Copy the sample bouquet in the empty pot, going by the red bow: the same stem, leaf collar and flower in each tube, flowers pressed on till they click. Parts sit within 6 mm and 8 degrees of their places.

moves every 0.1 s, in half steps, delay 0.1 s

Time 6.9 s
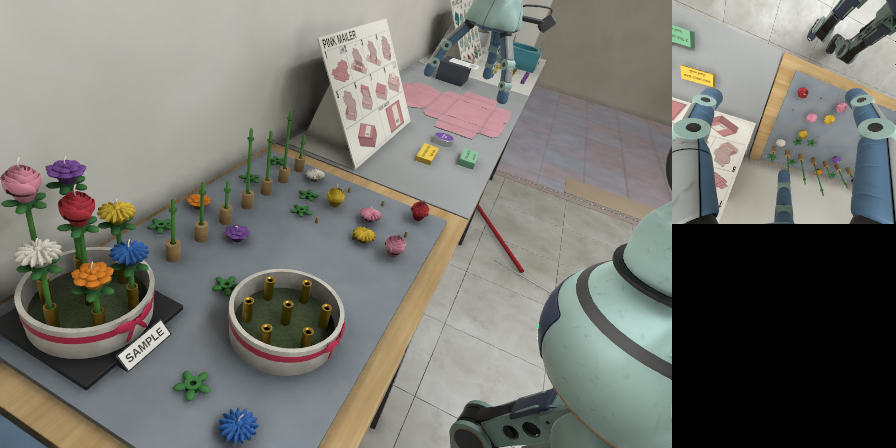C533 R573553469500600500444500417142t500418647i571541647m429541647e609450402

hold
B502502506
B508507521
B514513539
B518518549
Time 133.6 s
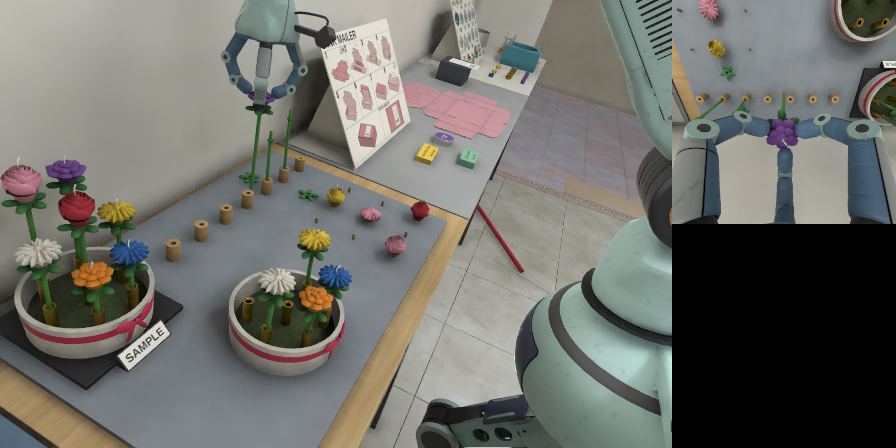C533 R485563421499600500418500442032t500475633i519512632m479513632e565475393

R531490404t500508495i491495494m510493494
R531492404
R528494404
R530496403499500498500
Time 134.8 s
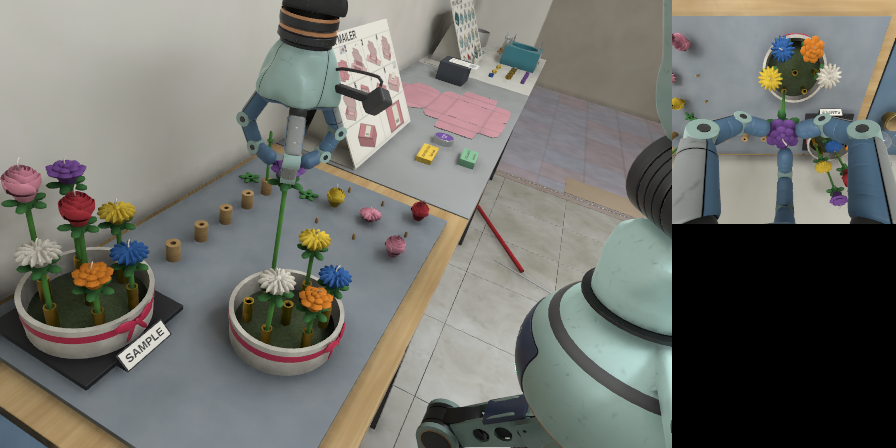C533 R499566376500600500418500442032t500475632i519512632m479513632e577465380

hold
R498504501
R498508501
R498510501501502502500t500509495i491496495m509492495
R498510501
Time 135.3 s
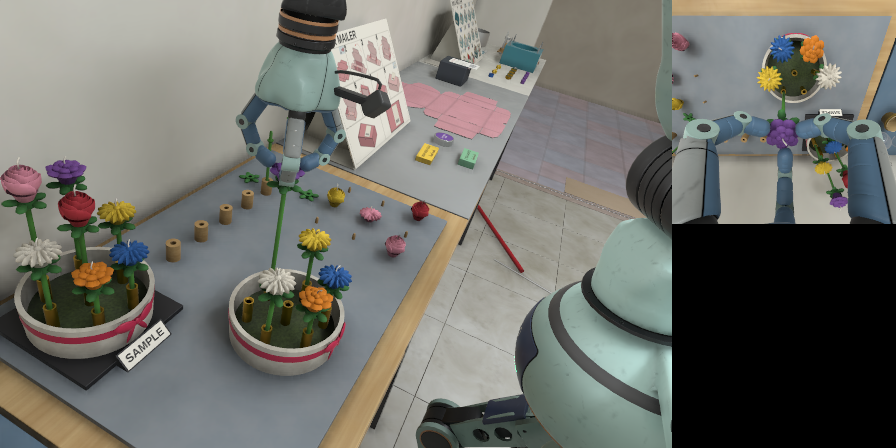C533 R499567376500600500418500443032t500475632i519512632m479513632e576466380

R500512500
R501512502
R501512502
R500510500
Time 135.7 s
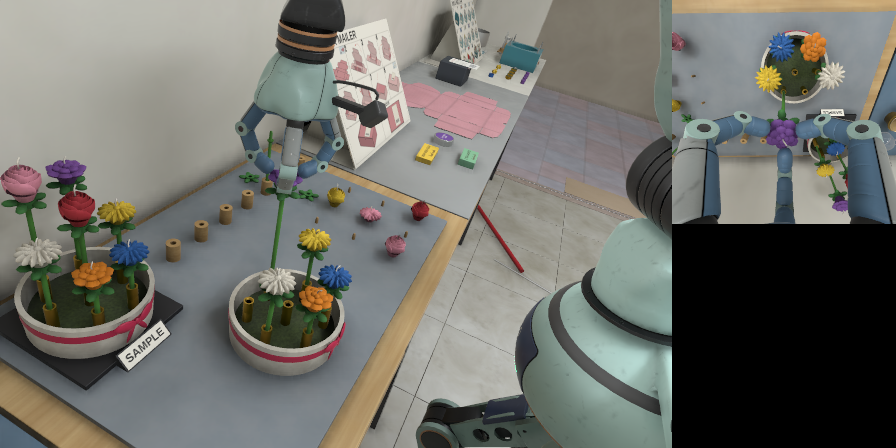C533 R499570377499600501418500443032t500475632i519512632m479513633e575466380

R500510500
R501510502
R501512502
R499512503
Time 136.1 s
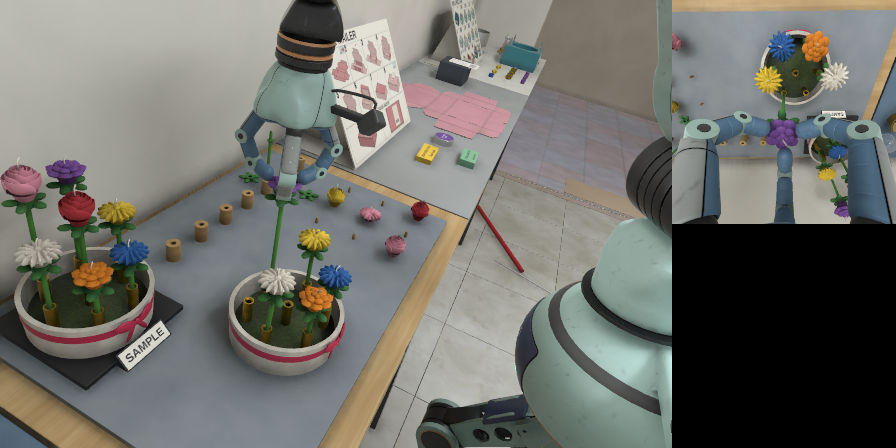C533 R499572377499600501418500443032t500475632i519512632m479513633e574467380

R499510503
R501510502
R501512502
R501512502
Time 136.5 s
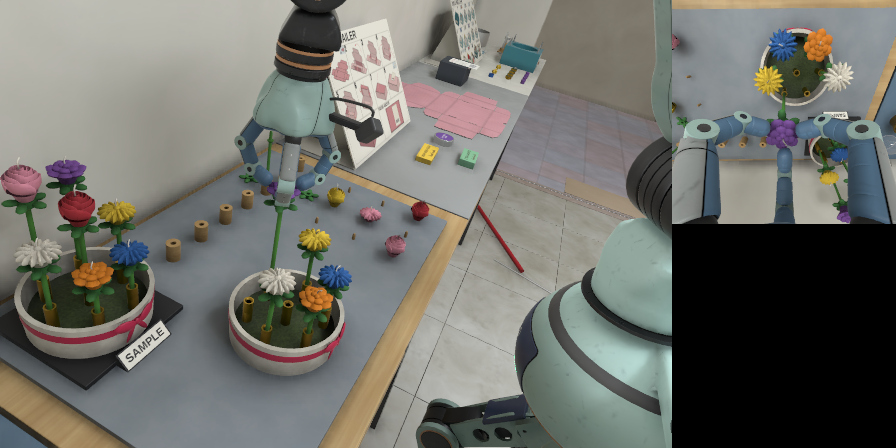C533 R499575377499600500418500443032t500475633i519512632m479513633e573467380

R500510500
R500510500
R500512500t500508495i492496496m509493495
R500508500t500504498i497498498m504497498
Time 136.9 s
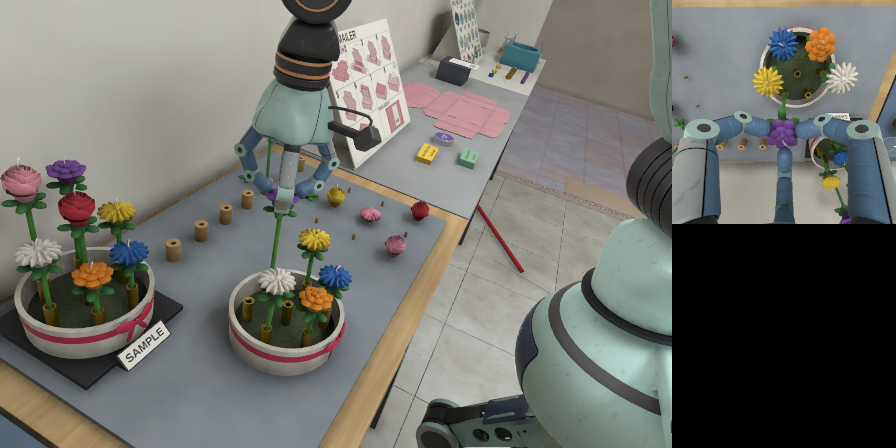C533 R499577377499600500418500443032t500475633i519512632m479513633e572468380

Rt500499500i501500500m499500500
Rt500497500i502501500m498501500
Rt500495500i504503500m496503500
Rt500492501i509505502m492505502
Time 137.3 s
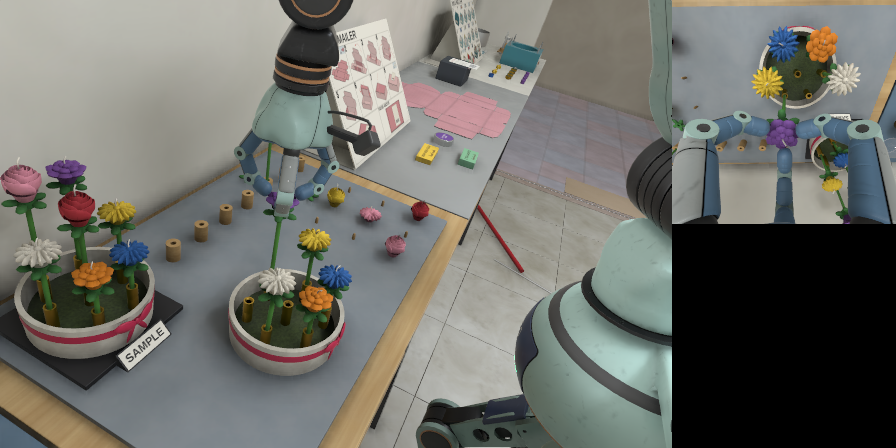C533 R499578377499600500418500443035t500473633i520512632m478514633e572468380

Rt500495501m494503501
hold
hold
hold
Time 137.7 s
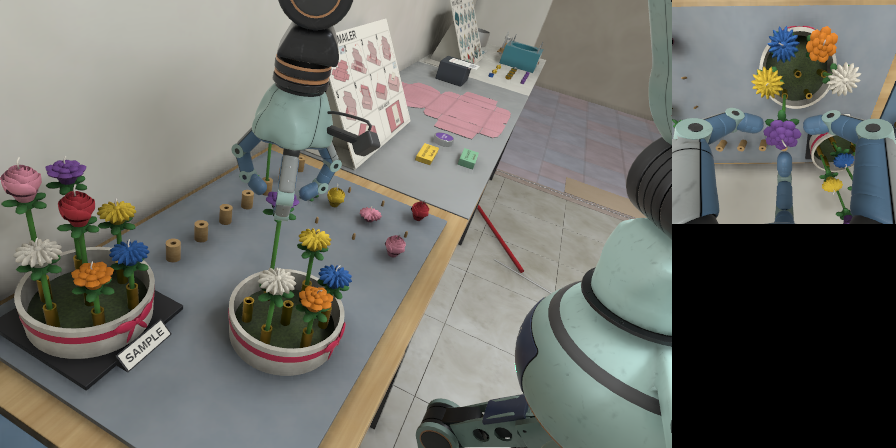C533 R499578377499600501418500443050t500467634i528517634m472517634e572468380

Ri501500500
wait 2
R498482505
R496464514500502500500t500501499m500499500
R493462533500508500500t500503499i496497498m504497498
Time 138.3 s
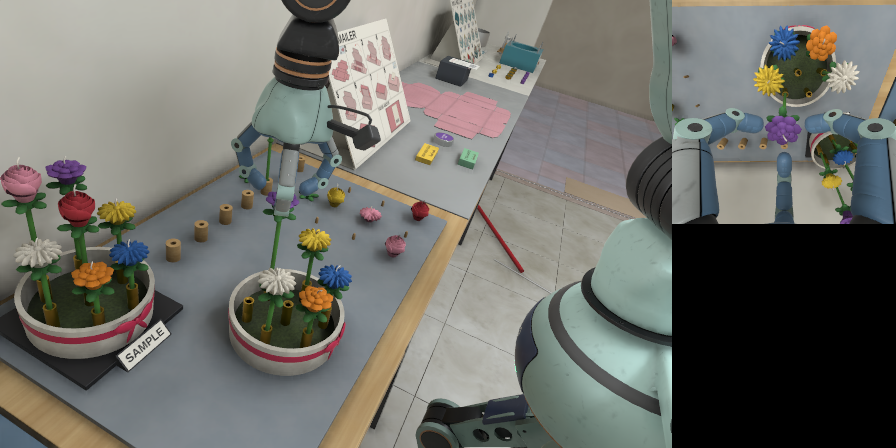C533 R499574379499600501417500444050t500467633i528517634m471517634e573467380

R486470555501516497500t500501499i499499499m501499499
R479482579501522497500t500502499i496497498m504498498
R475498595499524498500t500499500i501500500m499501500
R476510599499526498500
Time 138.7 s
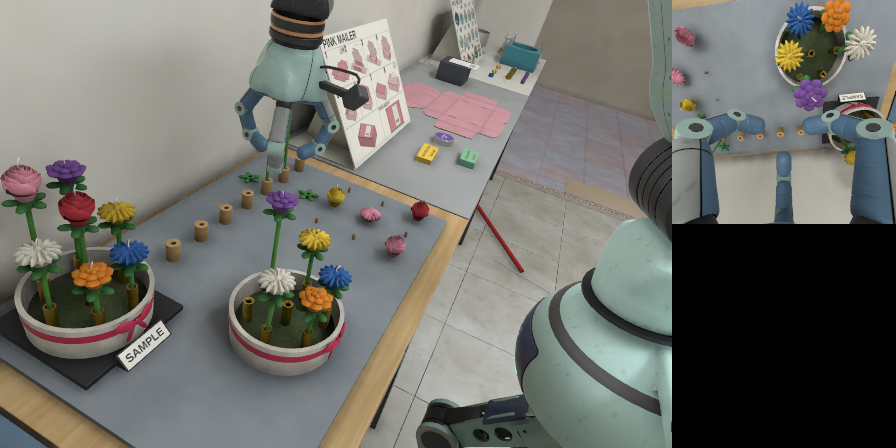C533 R495570395501600500410501456044t500469632i526515632m474515632e571469385

R476518599501526497500
R476522599501526497500m499500500
R476524599499526498500
R476524599500526500500
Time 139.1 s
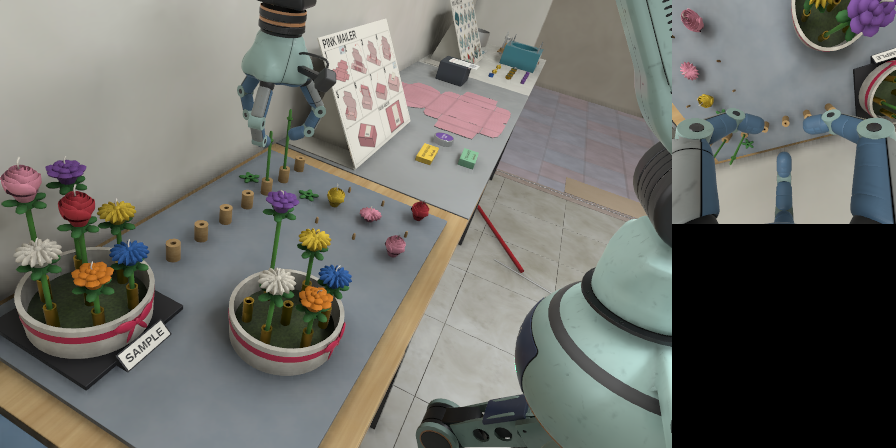C533 R489574417503600499403502475047t500468633i527515632m473516632e563477394

R475524597502526499500
R475524597501526497500
R476524599501526497500
R476526599502526499500
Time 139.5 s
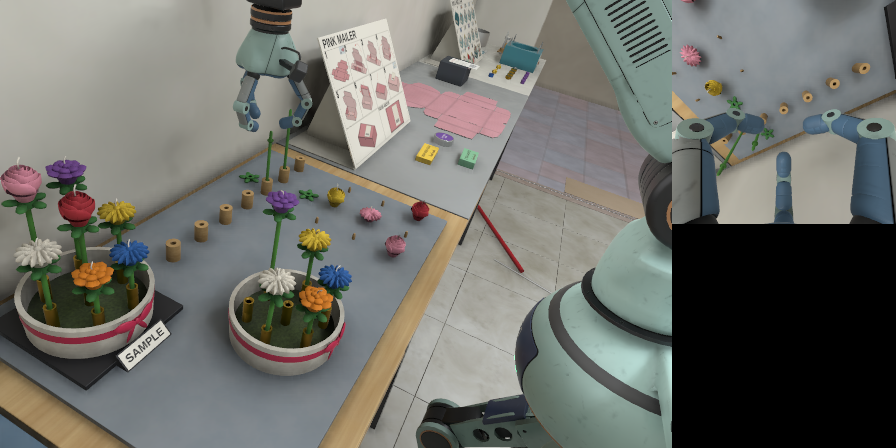C533 R483579438505600498400504495047t500468633i527515632m473516632e555488405

R477526598502526499500
R477530594503526496500
R477536589503524496500
R481548571502518499500
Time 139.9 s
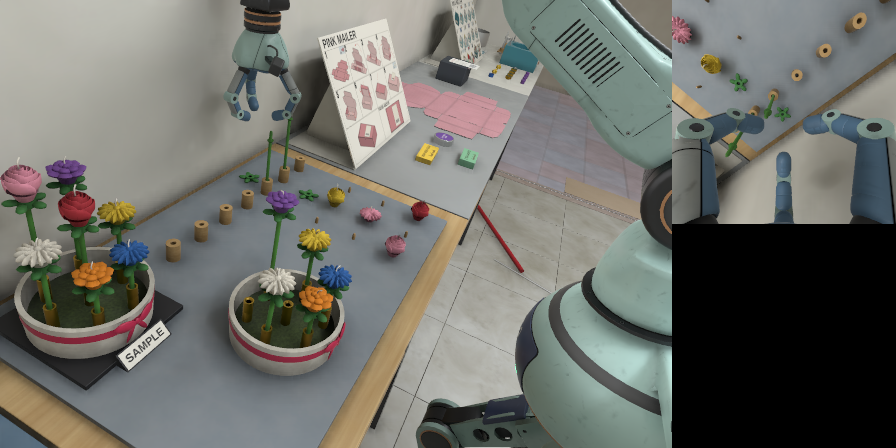C533 R478586459507600497401507515047t500468633i527515632m473516632e547507417

R487560552500512500500
R492572527501508502500
R497582511
R501580502
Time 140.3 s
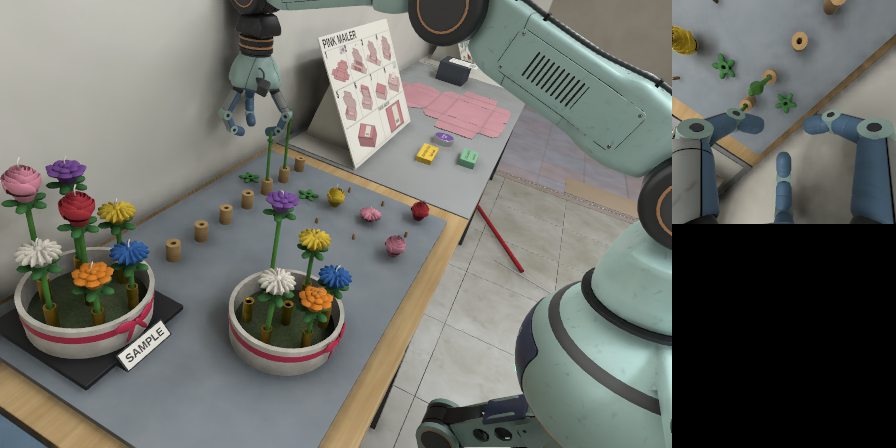C533 R476601466506600497403507521047t500468633i527515632m473516632e544521423

R500572500
R500550500
R500534500
R500516500
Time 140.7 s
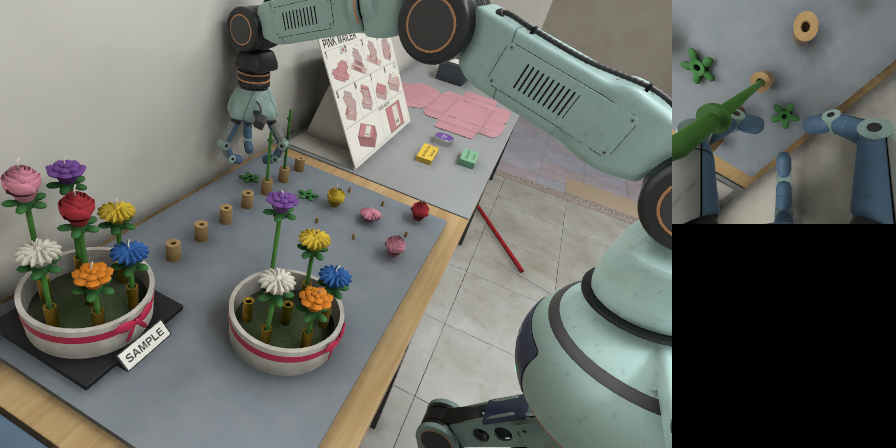C533 R476614466506600497403507521047t500468633i527515632m473516632e543526423

hold
hold
R502522499498508501500
R502540499495514503500
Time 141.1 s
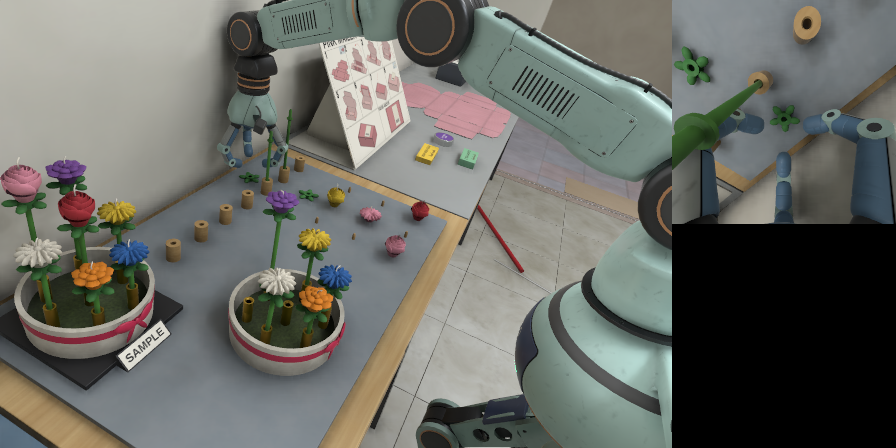C533 R477616466506600497403506523047t500468633i527515632m473516632e542527424

R502538499496510502500
R500524500
R499516498
R500514500t500504500i496498500m504498500
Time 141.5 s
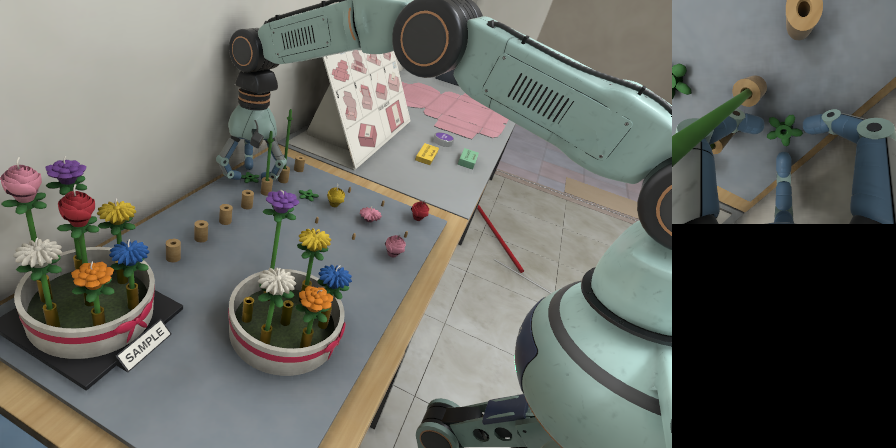C533 R477622466505600495404506528047t500468633i527515632m473516632e542531425

R500510500
Rt500504500i496498500m504498500
Rt500506500i496498500m504498501
Rt500506500i496498500m504498501
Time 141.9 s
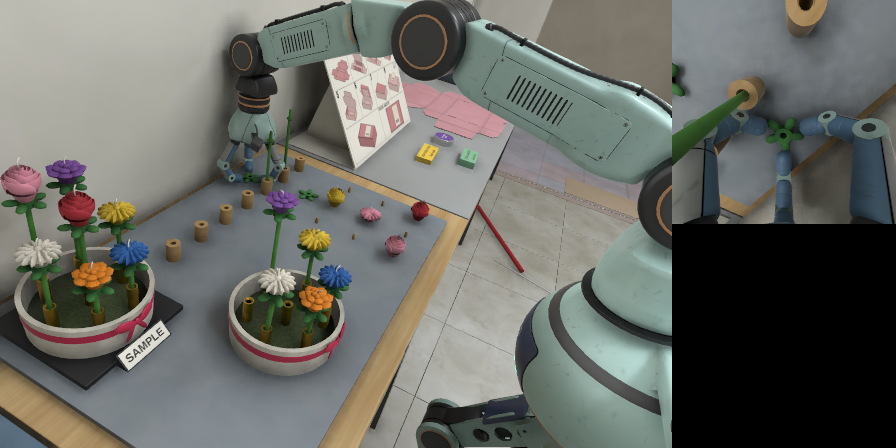C533 R477623466505600495404506528038t500473633i523513632m476514632e542532425

Ri496498500
Rt500503500i496498500m504498500
Rt500498500i501500500m504498500
Ri500499500m501500500
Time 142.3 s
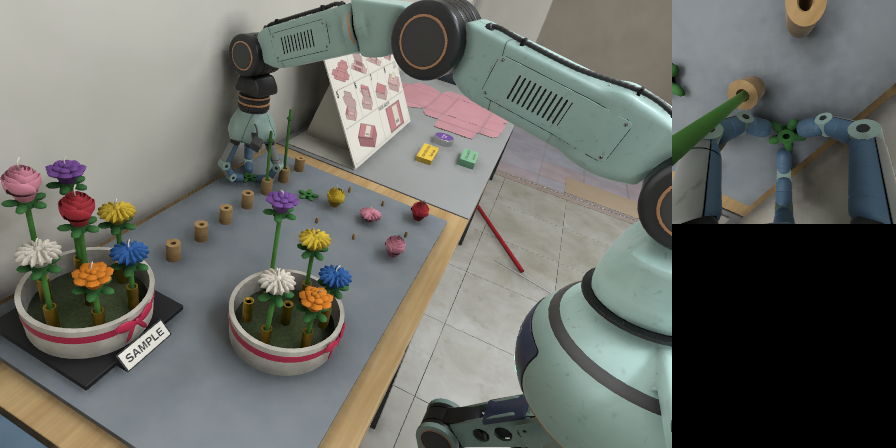C533 R477623466504600495404506528032t500477633i520512633m479512633e542532425

Rt500501498i497498498m502499499
Rt500504497i493496496m505497497
Rt500506497i492496495m507496496
R500502500
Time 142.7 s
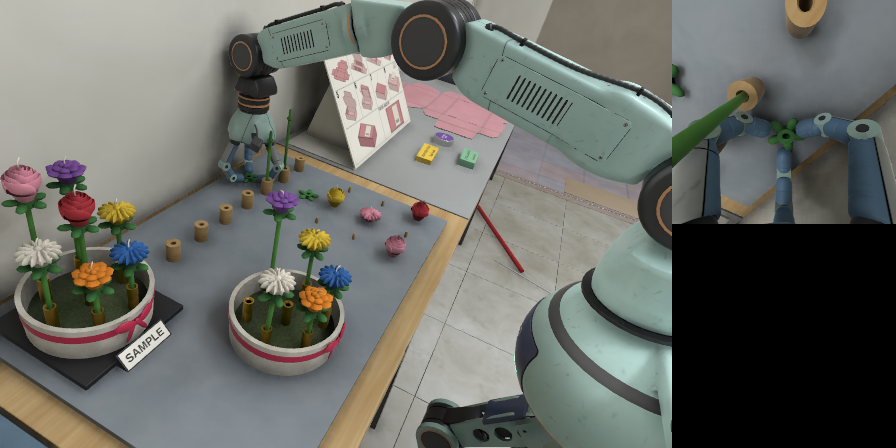C533 R477624466505600495404506527030t500476632i519512632m480511631e542532425

R500498500i493495496
R500482500
R498462501m506498498
R500438500
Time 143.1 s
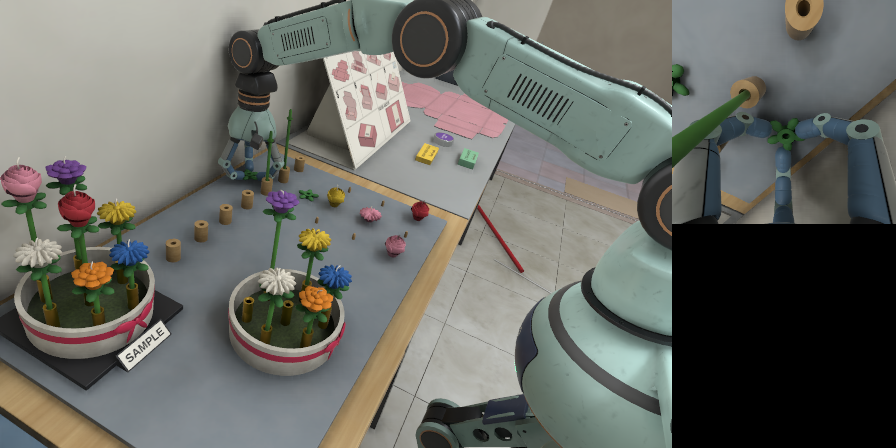C533 R476620466505600495404506527029t500477632i519511632m480510631e542529424

R500418500
R502408499
R504404495500500500500t500503498i496496498m503500499
R508402489501498502500
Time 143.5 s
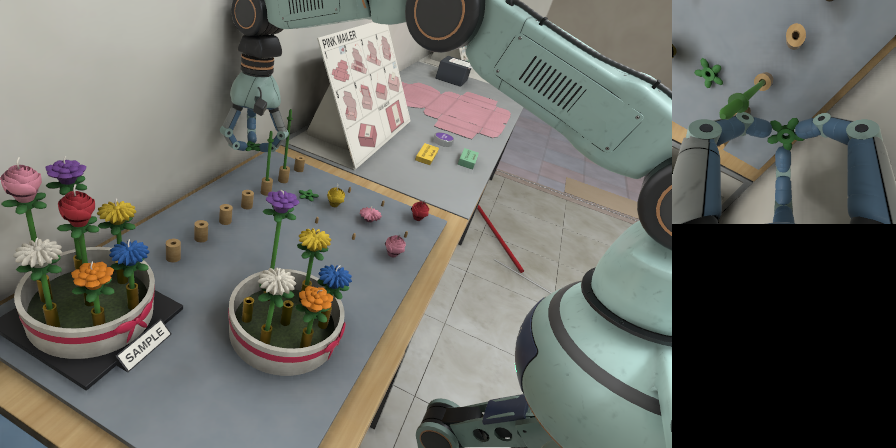C533 R477600466504600495404505528029t500477632i519511632m481510631e545518422

R516408483501498502500
R524418473504496503500
R530436466504494503500
R530456466504494503500
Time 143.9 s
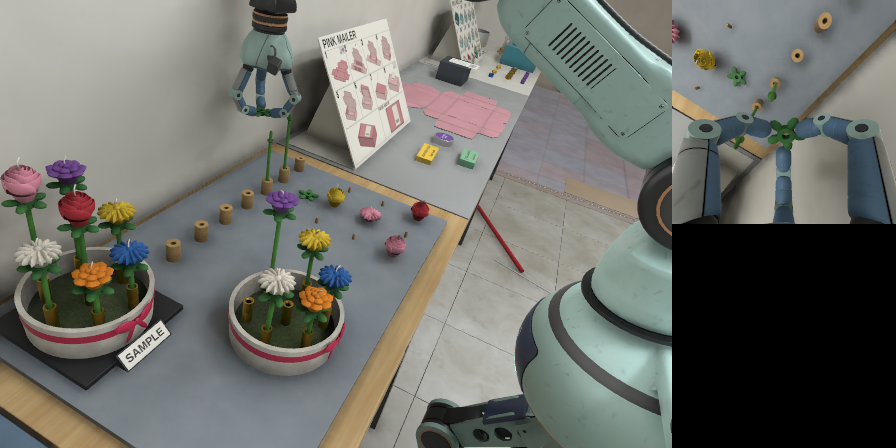C533 R482582460502600498403502525029t500476632i519511632m481511631e552499416

R528476472504496503500
R519496481503498501500t500504498m504500499
R510510490503498501500
R503512496i495495497
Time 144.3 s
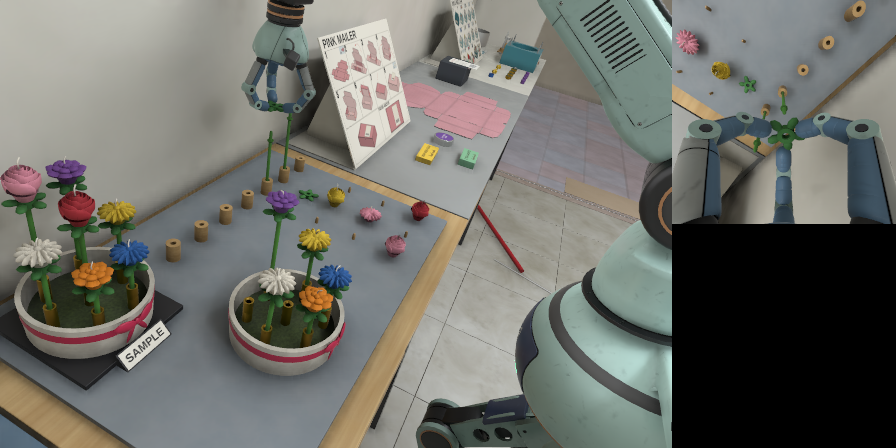C533 R486580456500600501403500522029t500477632i520511632m481511632e556491412

hold
Rt500505497m504499498
Ri494495497
R500502500
R501514502
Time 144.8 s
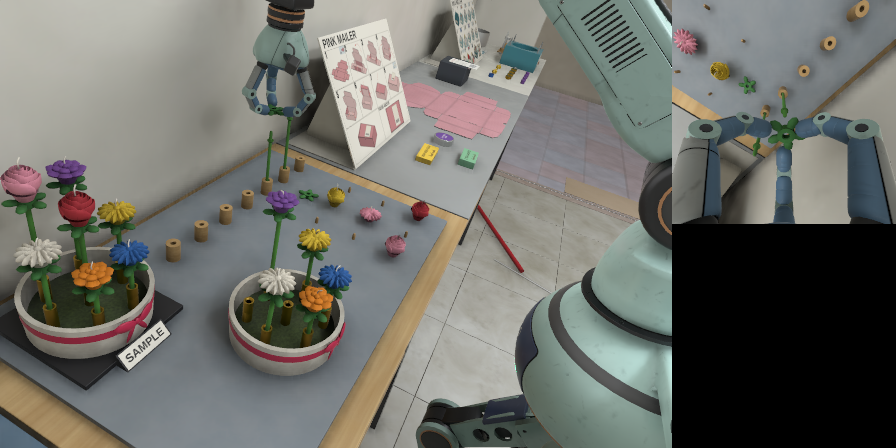C533 R486581456500600501402500522029t500477632i520511632m481511632e556491412

R501528502i494495496m505498498
R501534502
R501534502i493495496
R501532502
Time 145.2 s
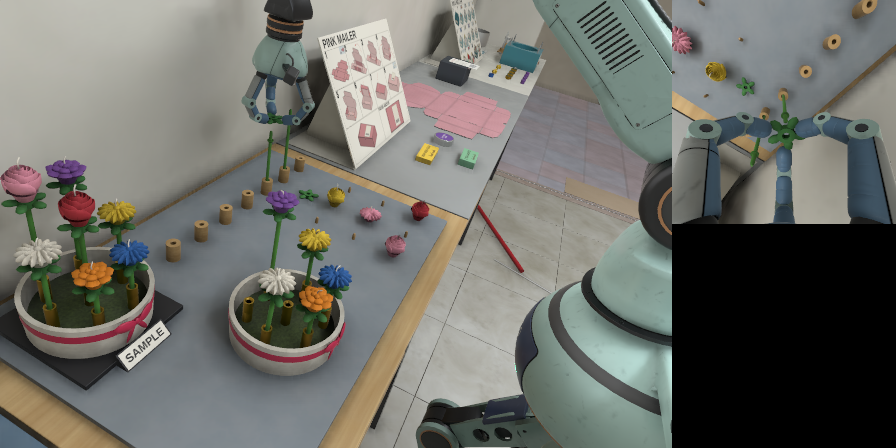C533 R486587456500600501402500522029t500477632i520511632m481511632e555493413

R501530502
R500526500
R500522500t500504498i495496497m504499498
Rt500501499i498499499m501500499
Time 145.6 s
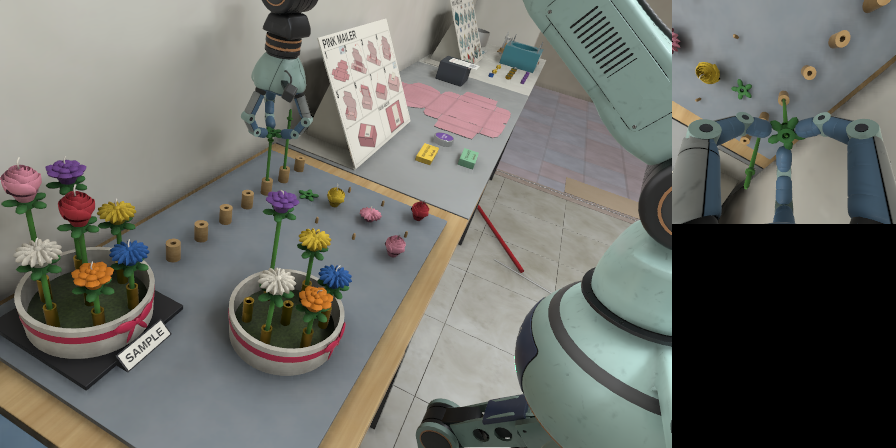C533 R486593456500600501402500522029t500477632i520511632m481511632e553495414

R500504500t500499500i501501500m499501500
Rt500496500i503502500m497502500
Rt500494500i504503500m496503500
Rt500491501i509505501m492505502
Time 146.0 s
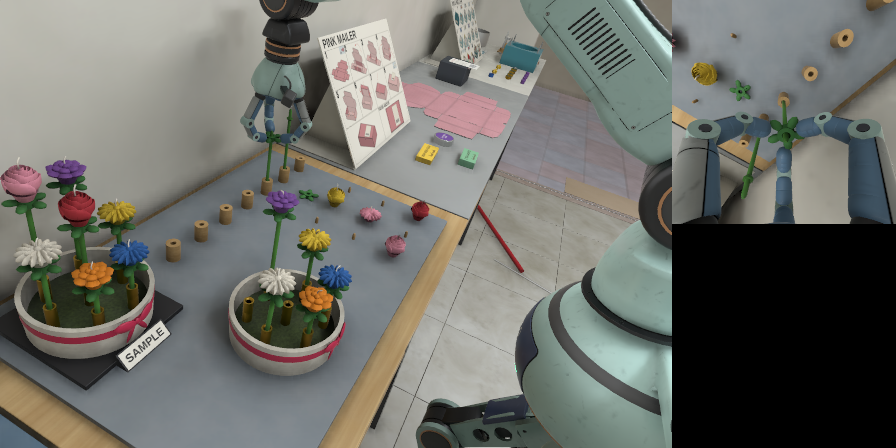C533 R487594456500600501402500522033t500474632i522512632m479512632e553496414

Rt500494501i507504501m493504502
hold
Rt500499501
hold
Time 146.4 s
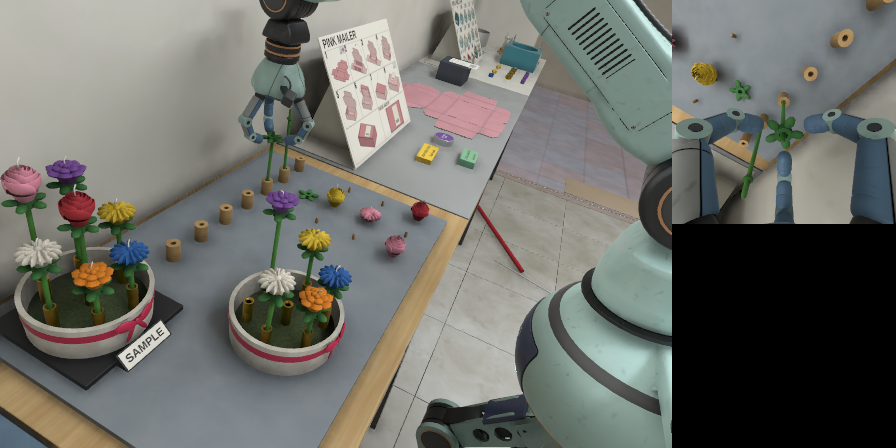C533 R487594456500600501402500522049t500467633i529516633m472516634e553496414

hold
hold
hold
hold
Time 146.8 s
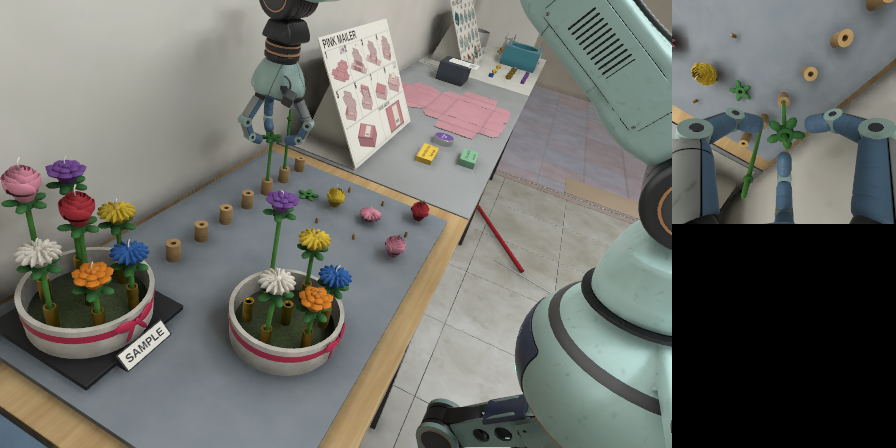C533 R487594456500600501402500522050t500467634i529516633m472517634e553496414

hold
hold
hold
R504482498500496500500
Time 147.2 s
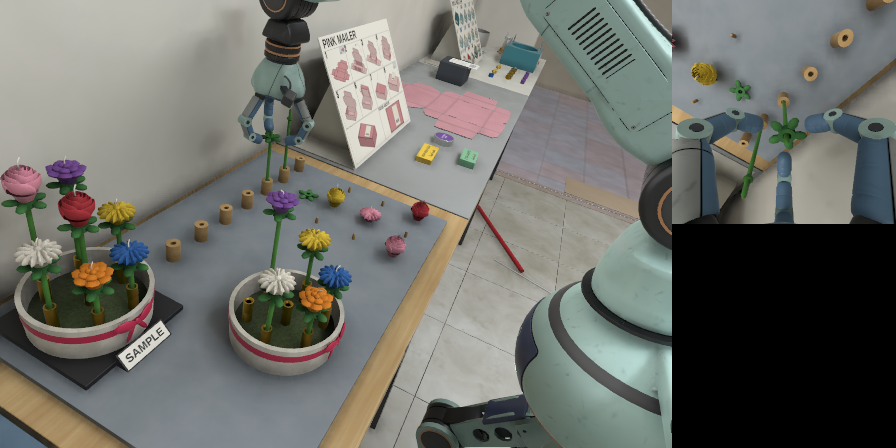C533 R487594456500600501402500522050t500467634i529516633m472517634e553496414

R510466497500490500500
R520464496500480500500
R528472494500470500500t500501499i499500500
R532482492499466498500t500503499i496498499m503498499
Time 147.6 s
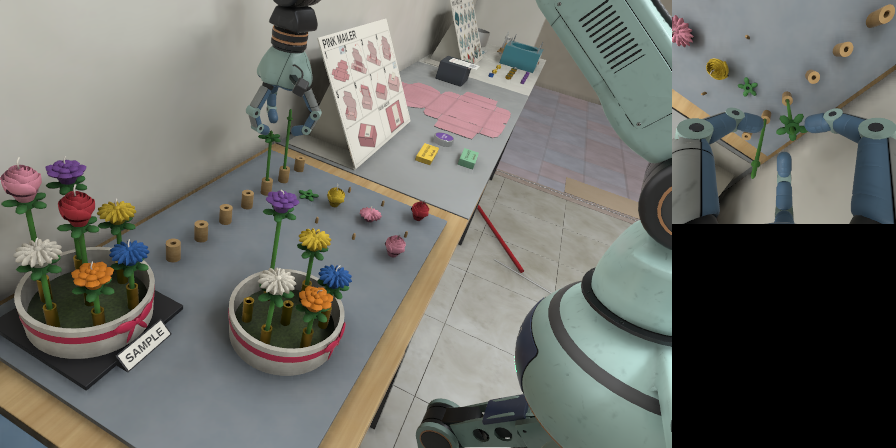C533 R491587455500600501400500507050t500467634i529516633m472517634e557490412

R532494492499466498500t500501499i499500500m500499500
R533500494500466500500t500502500i497498499m503498499
R531502495500466500500t500499500i501500500m500500499
R531504495500466500500
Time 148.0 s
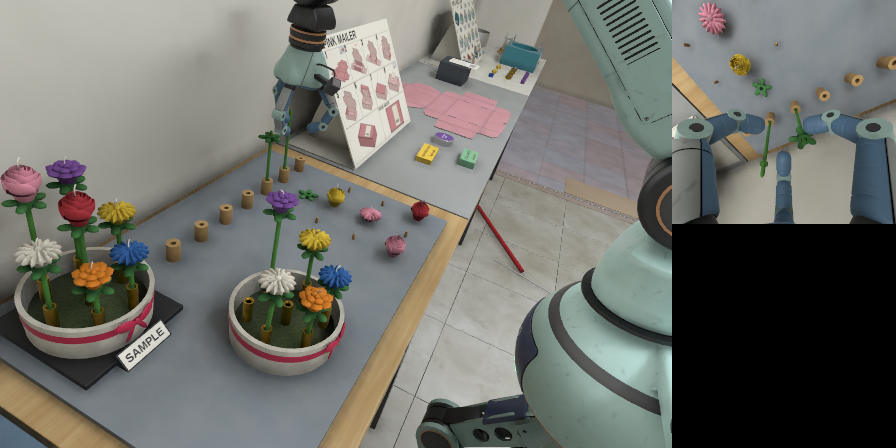C533 R498587454500600500402500481045t500469633i526515633m474515633e562485411

R532508497500466500500i501501500m499501500
R534514500499466498500
R533518503499466498500
R528528510502466499500
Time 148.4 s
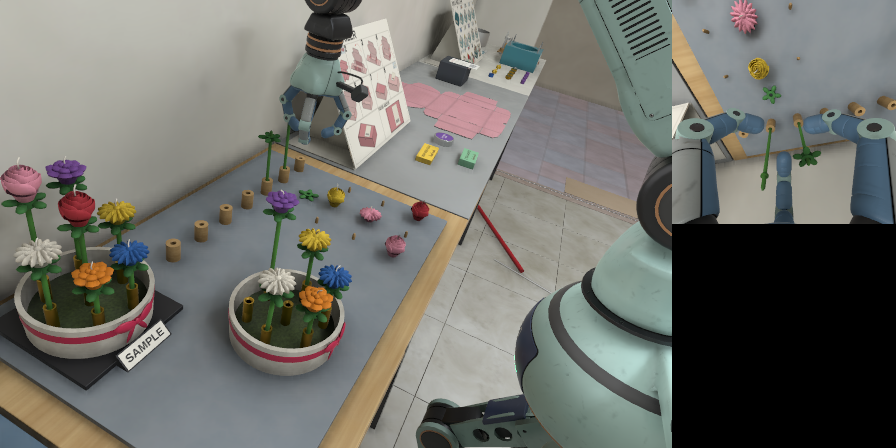C533 R505590454500600500410500456047t500468633i527516633m473516633e565482411

R523538517502468499500
R514556522500470500500
R503572523500474500500
R499576516500484500500
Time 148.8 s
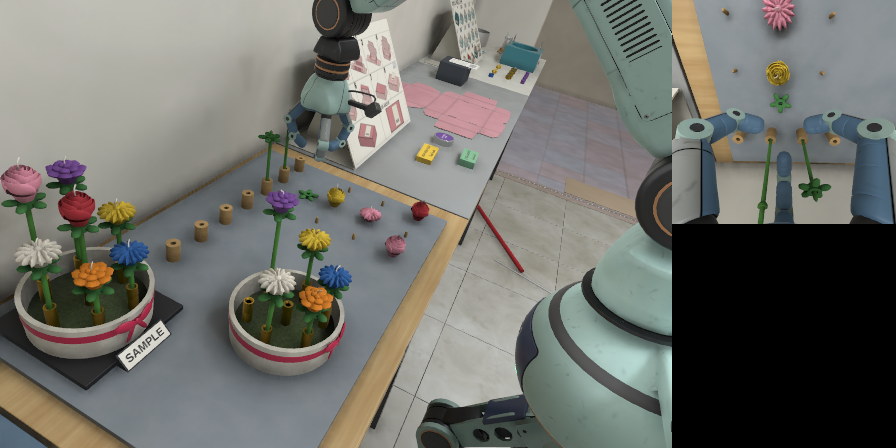C533 R508602458500600500423500436047t500468633i527516633m473516633e562487415

R499566507500494500500
R501550502
R500534500
R500516500
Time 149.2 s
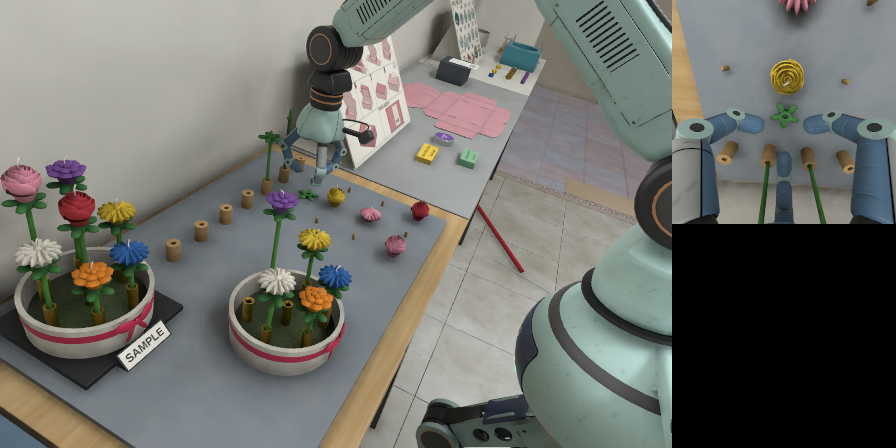C533 R508613459500600500425500434047t500468633i527516633m473516633e558493419

R500506500
hold
hold
R499522498
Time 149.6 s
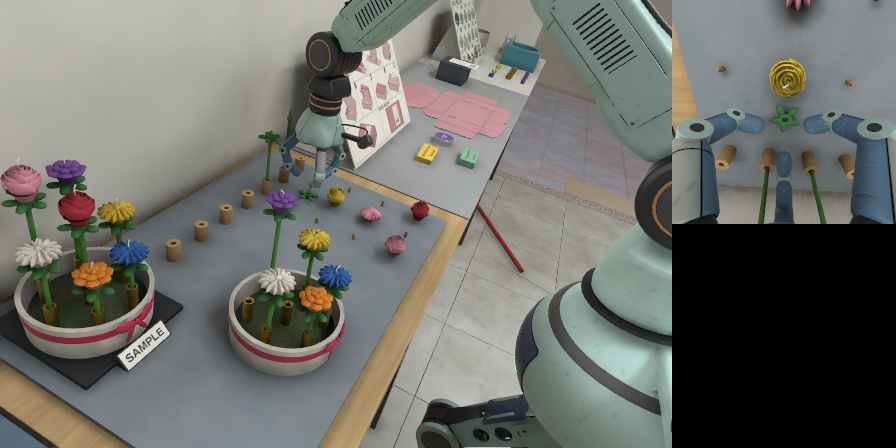C533 R508614459500600500425500434047t500468633i527516633m473516633e558494419

R500544496
R499540498
R499524498
R500516500
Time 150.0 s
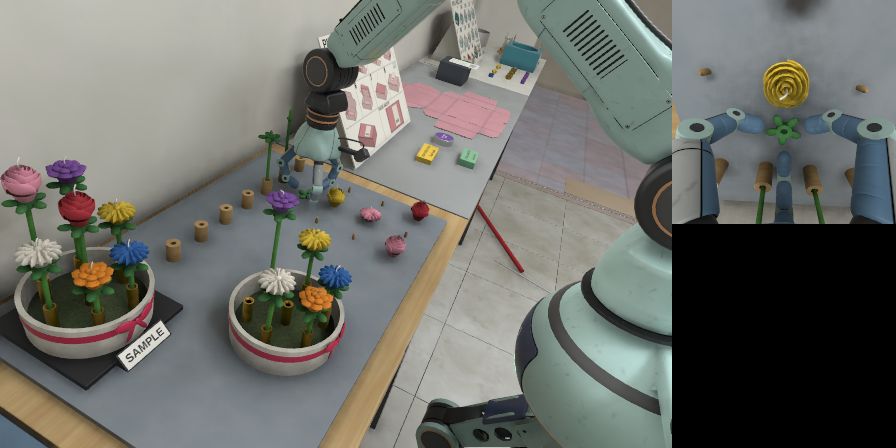C533 R508622459500600500425500434047t500468633i527516633m473516633e555498421

R502514499t500504500i495497500m504497500
R500510500
Rm504497500
R500502500t500507500i495497500m505498500
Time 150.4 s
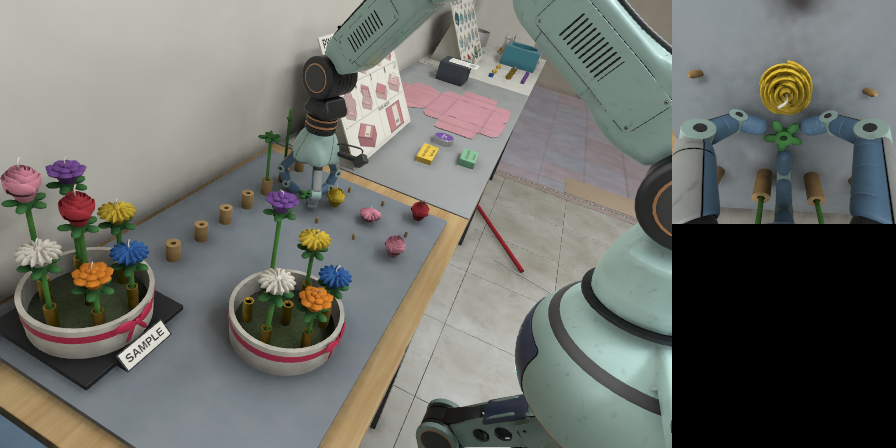C533 R508624459500600500425500434039t500471633i524514633m476513633e555499421

Ri496497500m505498500
Ri495497500m505498500
Rt500503500i495498500m504497500
Rt500499499i498499499m502499499
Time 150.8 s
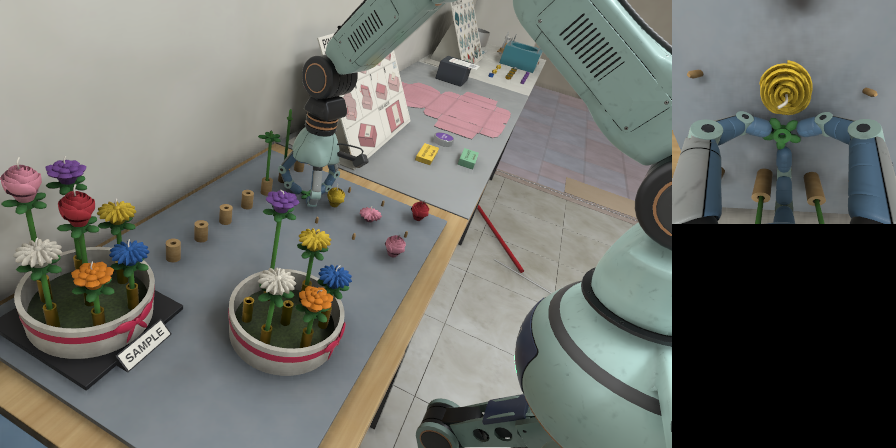C533 R508624459500600500425500434031t500476633i520512633m480512633e555499421

Rt500502498i496498497m504497497
Rt500504497i495496496m506496496
Rt500504498i497497498m505497497
Rt500504498m504497498
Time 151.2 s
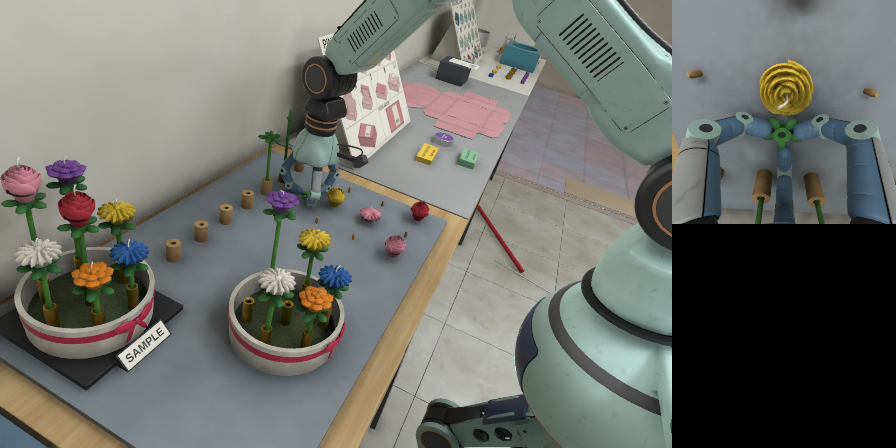C533 R508624459500600500425500434027t500476632i517510631m482511631e555499421

Rm503497499
R500498500
R500480500m503496498
R500454500
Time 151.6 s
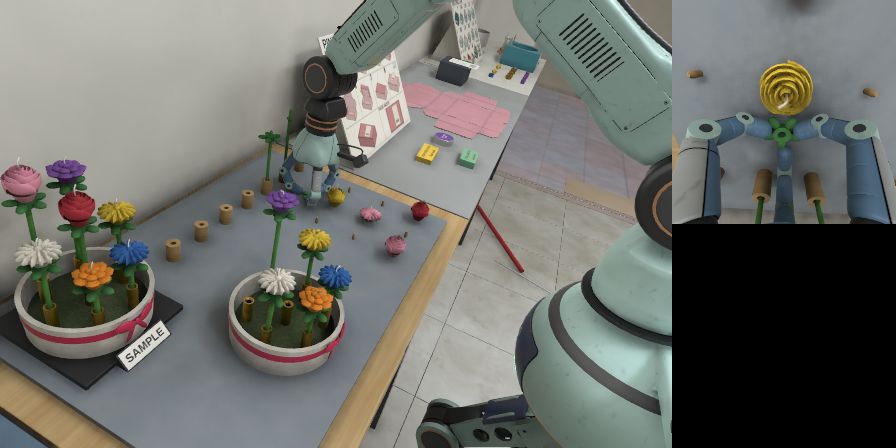C533 R508622459500600500425500434027t500477632i517510631m482511632e555498421

R500426500t500504498i497498499
R500404500m503495498
R498394501i497497499
R496392502t500505498i497497498m504495497
